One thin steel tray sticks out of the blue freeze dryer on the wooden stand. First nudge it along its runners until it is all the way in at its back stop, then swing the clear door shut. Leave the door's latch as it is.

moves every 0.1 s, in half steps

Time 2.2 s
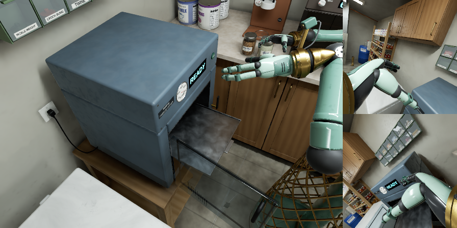C548 R599640465444503417417499556081t513490603i518589604m503590605e696643475 L539589367431540560570517570080t513510603i518411604m503411605e580613316

R502500498 L502500498
R503504496 L503504496
R503516496e496516501 L503518496e498518502
R502532498e496534501 L502534498e498534502
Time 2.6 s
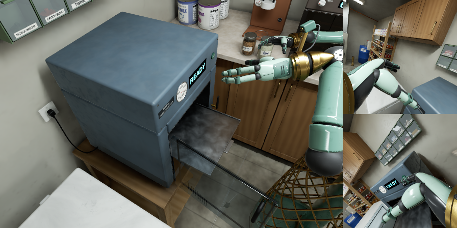C548 R600643465444503417417499556081t513490603i518589604m503590605e696645475 L540592366431541560570517570080t513510603i518411604m503411605e580615316

R500546498e495540503 L500546498e498542500
R500548498e496536501 L500548498e498544498
R500540498e498536502 L502540498e500540500
R503538496e498540502 L503540496e500540502
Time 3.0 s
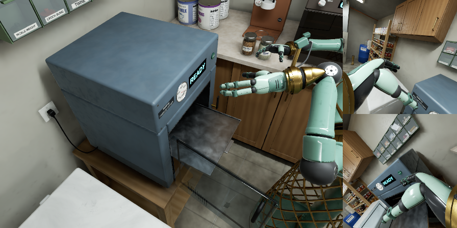C548 R599652465444503417417499556081t513490603i518589604m503590605e696654475 L539601367431541560570517570080t513510603i518411604m503411605e580624315

R503540496e498540502 L503542496e498542502
R502538498e496538501 L503538496e498540502
R502532498e496538501 L502532498e499536504
R502520498e496532501 L502522498e501526506
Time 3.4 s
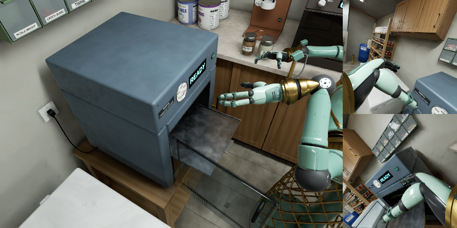C548 R599661465444503417417499556081t513490603i518589604m503590605e696663475 L539610366431541560570517570080t513510603i518411604m503411605e580633316

hold
hold
R503500496
hold
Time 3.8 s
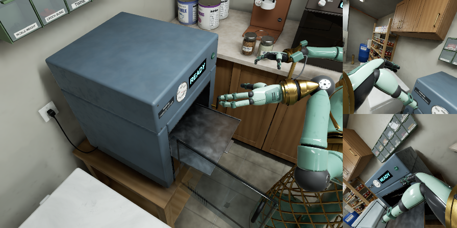C548 R600661465444503417417499556081t513490603i518589604m503590605e696665475 L540610366431541560570517570080t513510603i518411604m503411605e580634316

L500500498
L501510504500500498500
L502530516501500496500
L502552529501500492500
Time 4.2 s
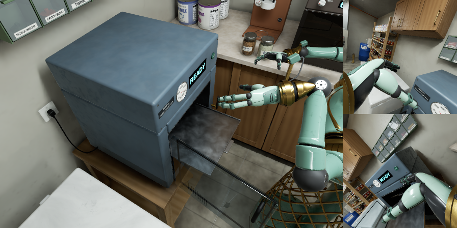C548 R599661465444503417417499556081t513490603i518589604m503590605e696665475 L539613368431541560570516570080t513510603i518411604m503411605e580635316

L502574541500502486500e493504507
L503586547500502484500e497498510
L505588549500502484500e491496517
L507588548500502484500e489494523
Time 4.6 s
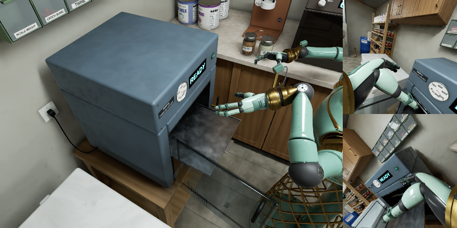C548 R599661465444503417417499556081t513490603i518589604m503590605e696665475 L540634380437549560572507569080t513510603i518411604m503411605e578635319

L507590548500502484500e486496528
L509590546502502484500
L512592542502502484500
L514592541500504484500
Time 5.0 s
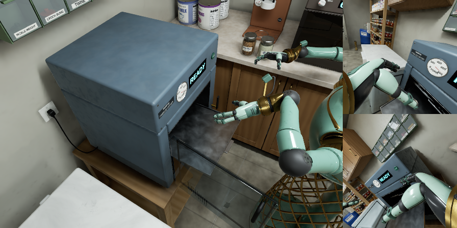C548 R599661465444503417417499556081t513490603i518589604m503590605e696665475 L542655391444555562573498568080t513510603i518411604m503411605e574635326

L517592539502504484500
L519592537502502484500
L523592534502502484500
L526592532504504484500e476534551
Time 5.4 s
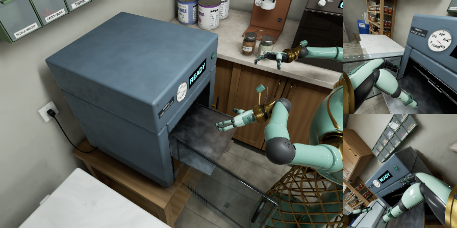C548 R600661465444503417417499556081t513490603i518589604m503590605e696665475 L547676400452560564573488567080t513510603i518411604m503411605e569638337

L530594529504502484500e476540551
L533594525504502486500e480540552
L537592522504504486500e484544550
L544590517504504486500e489548549
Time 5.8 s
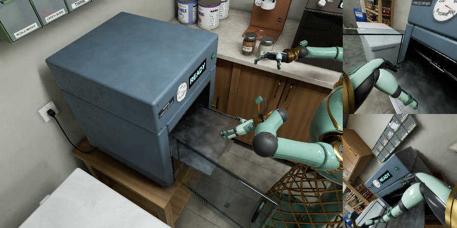C548 R599661465444503417417499556081t513490603i518589604m503590605e696665475 L555697406459562567573478565080t513510603i518411604m503411605e565647348

L549590513504502486500e491552547
L551588508504502486500e495554546
L554586502504504486500e500558540
L555580496504504486500e501560533
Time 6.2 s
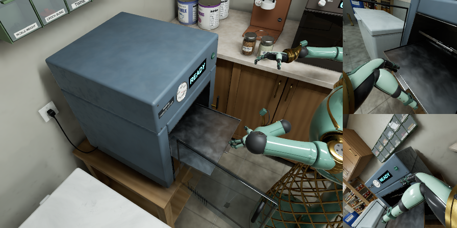C548 R600661465444503417417499556081t513490603i518589604m503590605e696665475 L566716409466564569572469563080t513510603i518411604m503411605e564660359

L552566493502504488500e506556525
R501498496 L544552492501504490500e507542519
L531538493501504492500
L519524495
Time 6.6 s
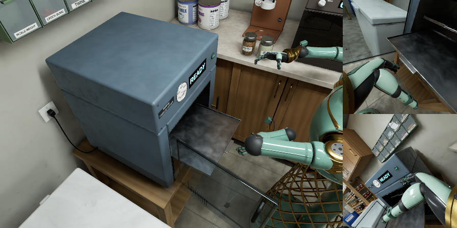C548 R600661465444503417417498556081t513490603i518589604m503590605e696665475 L575727408472565571571464561080t513510603i518411604m503411605e565670364

L508512497500500498500
hold
hold
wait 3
L503500494
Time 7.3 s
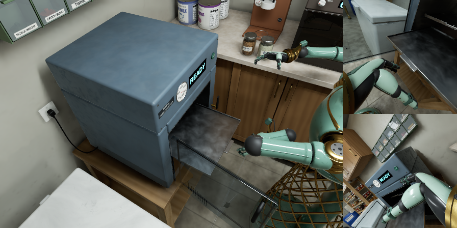C548 R599661465444503417417499556081t513490603i518589604m503590605e696665475 L575728408473565571571464561080t513510603i518411604m503411605e566671364

hold
L501500496
hold
hold
L487500506
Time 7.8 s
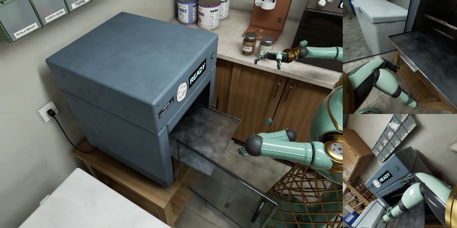C548 R599661465444503417417499556081t513490603i518589604m503590605e696665475 L576728407473565571571464561080t513510603i518411604m503411605e566671364

L473500516500500502500
L469500520
L467500519500502502500
L458500524499502504500
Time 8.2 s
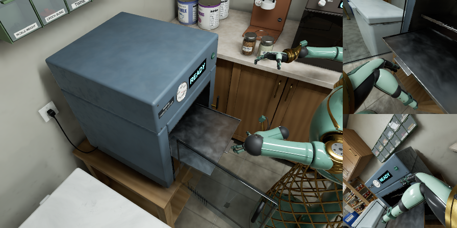C548 R599661465444503417417499556081t513490603i518589604m503590605e696665475 L569728412472565571571465561080t513510603i517411604m503411605e565669363

L449500529499502504500
L443500532497504504500
L436500535497504504500
L436500537499504504500
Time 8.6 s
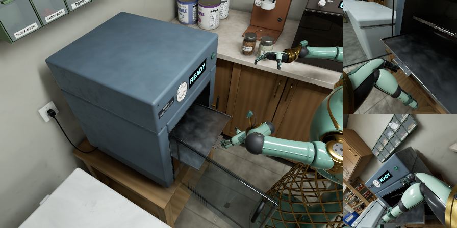C548 R600661465444503417417499556081t513490603i518589604m503590605e696665475 L556728420472566570574468560080t513510603i517411604m503411605e565666363

L436500537501506504500
L434500535501506504500i501500500
L434500535501506506500
L436500535503508507500i502499500
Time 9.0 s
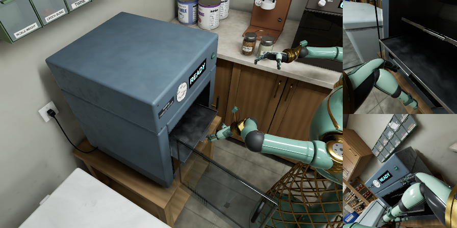C548 R599661465444503417417499556081t513490603i518589604m503590605e696665475 L541728429473565571577470556080t513510603i517411604m503411605e565666365

L436500535503510507500
L436502535503510507500
L436502533505510509500
L443502530507508509500
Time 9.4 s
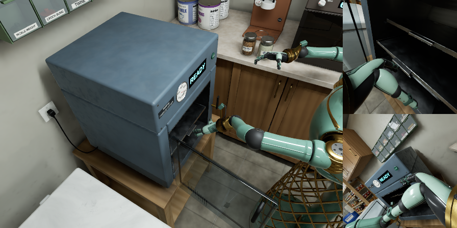C548 R599661465444503417417499556081t513490603i518589604m503590605e696665475 L528729436475562574582472551080t513510603i518411604m503411605e568669370

L454502524507508507500
L465502517505506507500
L474502510505504507500
L483500506503504505500
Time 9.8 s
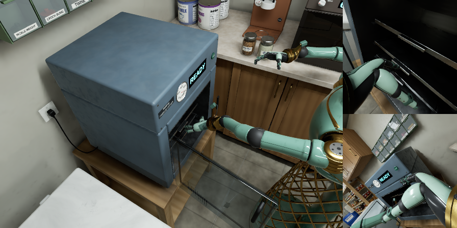C548 R599661465444503417417499556081t513490603i518589604m503590605e697665475 L517729442476557578586475545080t513510603i519411604m503411605e571674374

L490500502i499500500
L496500501502502500500
L498504500
hold
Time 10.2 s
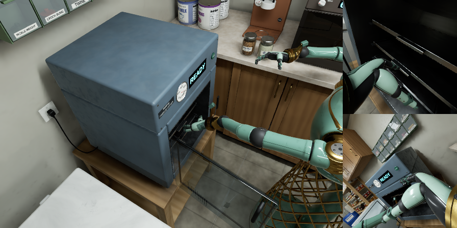C548 R600661465444503417417498556081t513490603i518589604m503590605e696664476 L516728443476556579587475544080t513510603i517412605m503411605e572676376

Li502498499
L500504498
L516494486499498494500i502497499
L531478470496496489500e468458459
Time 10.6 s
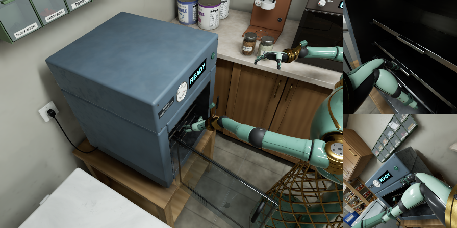C548 R599662466444503417417499556081t513490603i518589604m503590605e696664476 L517728442476557578586474545080t513510603i518413605m503411605e571674375

L536448451494494489500i500497499
L533422438496492489500i499499500
L522412434497492492500
L509412437497494495500
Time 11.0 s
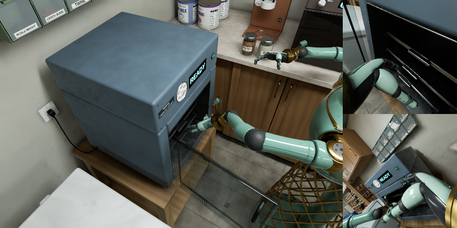C548 R600661465444503417417498556081t513490603i518589604m503590605e697665475 L522714431476562575581470550080t513510603i518411604m503411605e564659360

L501414439498494498500
L495414439498494500500
L493416436498496502500
L494418432500496502500e509468437
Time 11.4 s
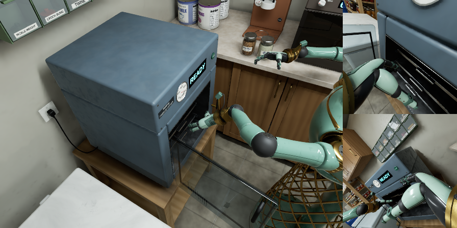C548 R599661465444503417417499556081t513490603i518589604m503590605e696665475 L521695418473563573579471554080t513510603i518411604m503411605e565647346

L492420428500496502500e514476435
L489424424499496504500e518480436
L487428421499496504500
L486434417499496504500
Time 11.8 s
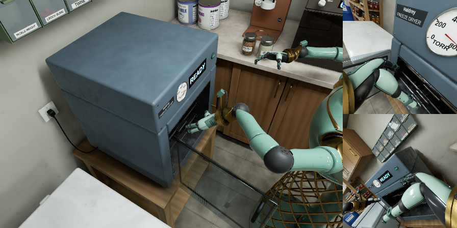C548 R600661465444503417417499556081t513490603i518589604m503590605e697665475 L519680404470562572578473556080t513510603i518411604m503411605e569642331

L483446411499496504500
L481456406
L482472400499498504500
L481490398
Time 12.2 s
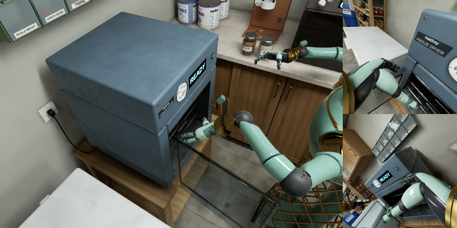C548 R599661465444503417417499556081t513490603i518589604m503590605e696665475 L515668384467561572578474557080t513510603i518411604m503411605e575645315

L483506398500498502500
L487520399
L490534402500498500500
L496544406
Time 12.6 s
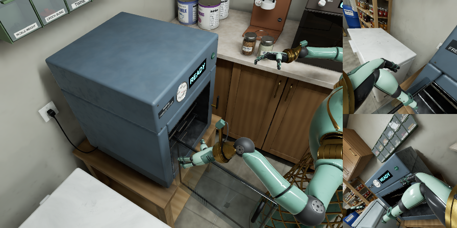C548 R599661465444503417417499556081t513490603i518589604m503590605e696665475 L511672359466561572578475558080t513510603i518411604m503411605e582657303

L503554411
L510560421498498500500
L517560438
L523556455498500500500
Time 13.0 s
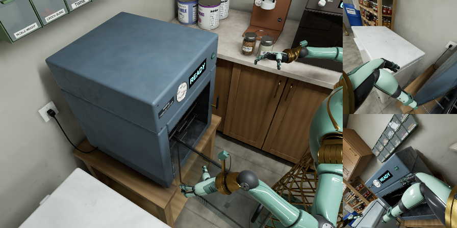C548 R599661465444503417417499556081t513490603i518589604m503590605e696665475 L512685341465561572577475558080t513510603i518411604m503411605e591671296

L521544469e530522488
L517530480498502498500e519510493
L511514492
hold
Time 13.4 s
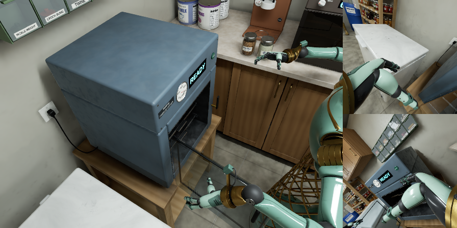C548 R599661465444503417417499556081t513490603i518589604m503590605e696665475 L515692336467562571578475558080t513510603i518411604m503411605e597676295

L502500500
hold
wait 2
L504498501
L504498503
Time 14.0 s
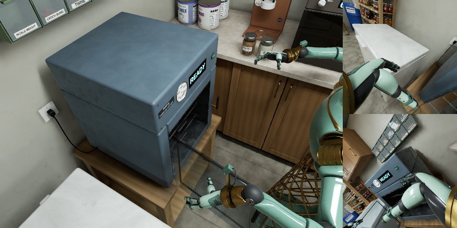C548 R599661465444503417417499556081t513490603i518589604m503590605e696665475 L515692336467562571578475558080t513510603i518411604m503411605e597676295

hold
L504500501
hold
hold
L515500508500502500500
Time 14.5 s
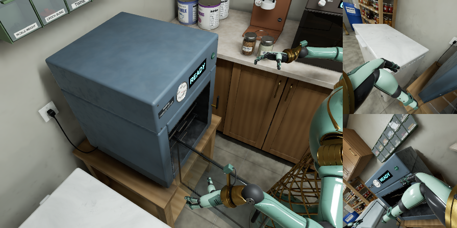C548 R599661465444503417417499556081t513490603i518589604m503590605e696665475 L515692336467562571578475558080t513510603i518411604m503411605e597676295

L526500516500504498500
L531500521499504496500
L535500525499506496500
L538500532501508496500
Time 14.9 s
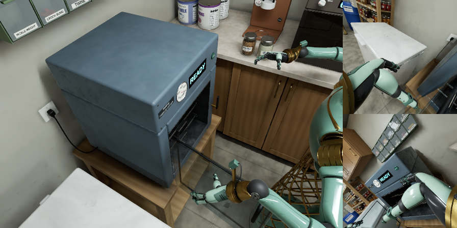C548 R599661465444503417417499556081t513490603i518589604m503590605e696665475 L522692341470563572579473556080t513508604i518411604m503411605e598677294

L542502543501508494500
L547502551499510494500t499505498
L548500560499512494500
L545500563501510496500t499505498
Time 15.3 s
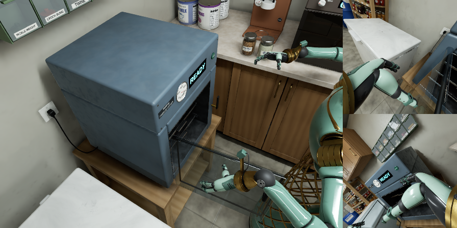C548 R599661465444503417417499556081t513490603i518589604m503590605e696665475 L531693352478564574581470550080t513509604i518411604m503411605e598677294

L541500563501510496500
L533500564501512496500
L529500567501512496500t500499501
L524500570502512498500
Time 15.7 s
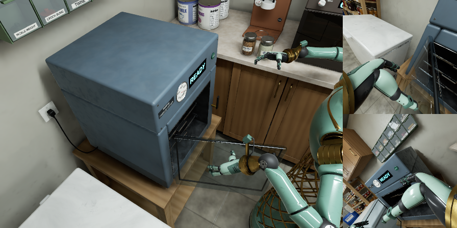C548 R599661465444503417417499556081t513490603i518589604m503590605e696665475 L538693364485565575584468545080t512512602i518411604m503411605e591670296

L518500571502512498500
L514498573502510498500
L510496572502510500500
L503498573502510502500t501500500
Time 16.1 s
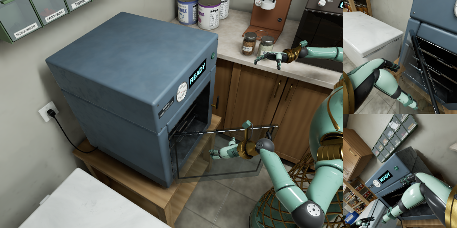C548 R599661465444503417417499556081t513490603i518589604m503590605e696665475 L541693383492564576587467537080t512510603i518411604m503411605e580658304

L499498573501508504500
L493498572503506505500
L489498571503506507500
L484500570503506508500
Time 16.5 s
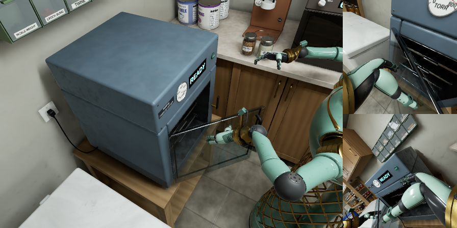C548 R599661465444503417417499556081t513490603i518589604m503590605e696665475 L540693397494563577589468532080t512510603i517410604m503411605e571648319

L478500569503506508500i502502501
L474502565503506508500i502504502
L474502555503504508500i502503501
L474502541503504508500
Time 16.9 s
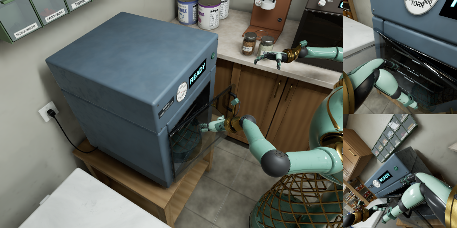C548 R599661466444503417417499556081t513490603i518589604m503590605e696665475 L534693414494562579593474528080t513510603i518412604m503411605e566646333

L476502529503502507500i500499500
L479500521501500506500
L481500517501500504500
L484502512501500504500
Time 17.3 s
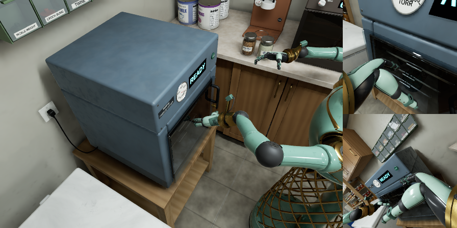C548 R599661465444503417417499556081t513490603i518589604m503590605e697665475 L529694420492561579594478526080t513510603i518411604m503411605e565647340

L489502508
hold
hold
hold
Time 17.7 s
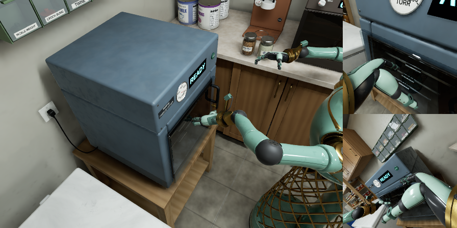C548 R600661465444503417417498556081t513490603i518589604m503590605e696665475 L528694421491560579594479527080t513510603i516412605m503411605e565647342

Li503498499
Li503497499
hold
L513502492i504496499
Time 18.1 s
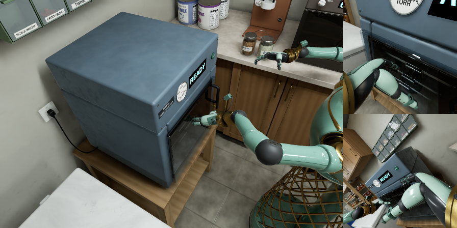C548 R600661465444503417417499556081t513490603i518589604m503590605e696665476 L527694421491560579594479527080t513510603i516413605m503411605e565647342

L540502476499502496500
L565500457499502494500i501499500
L583500446499502492500i499502501
L585500446499502492500i498502501e509504453
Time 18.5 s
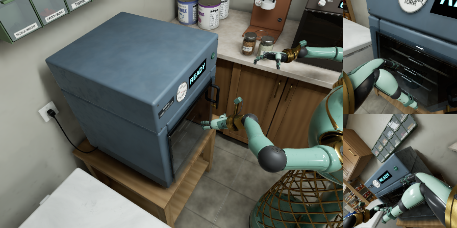C548 R599661466444503417417499556081t513490603i518589604m503590605e697665475 L540694415494561579593475526080t513510603i519409604m503411605e567646333

L576502453499502494500
L551502467499502494500
L520502487
L505504497498500498500
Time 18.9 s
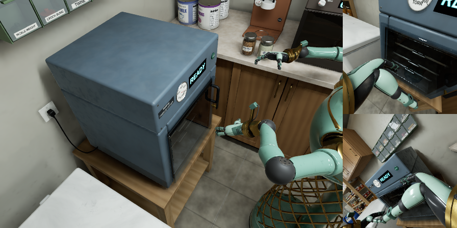C548 R600661465444503417417498556081t513490603i518589604m503590605e696665475 L551694408497562579593472525080t513510603i518411604m503411605e568647327

hold
hold
hold
hold
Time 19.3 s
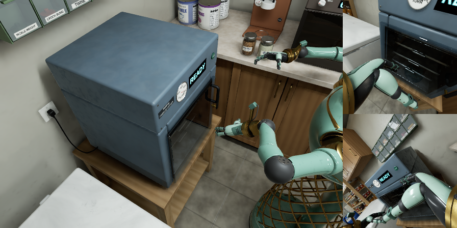C548 R599661465444503417417499556081t513490603i518589604m503590605e696665475 L551695408497562578592472526080t513510603i518411604m503411605e568647327

L501498494
L499500494
hold
hold
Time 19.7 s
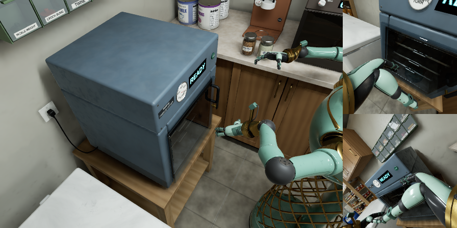C548 R599661465444503417417499556081t513490603i518589604m503590605e696665475 L551695407497562578592472526080t513510603i518411604m503411605e568647327

hold
hold
hold
hold
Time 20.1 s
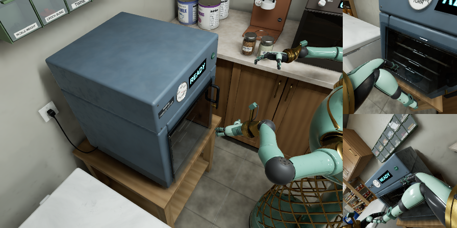C548 R599661465444503417417499556081t513490603i518589604m503590605e696665475 L551695407497562578592472526080t513510603i518411604m503411605e568647327

hold
hold
hold
hold
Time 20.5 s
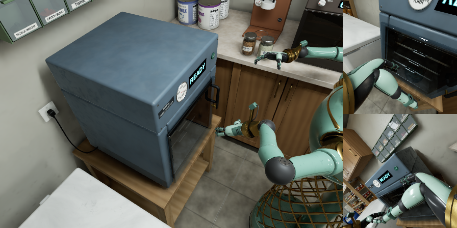C548 R599661465444503417417499556081t513490603i518589604m503590605e696665475 L551695407497562578592472526080t513510603i518411604m503411605e568647327

done
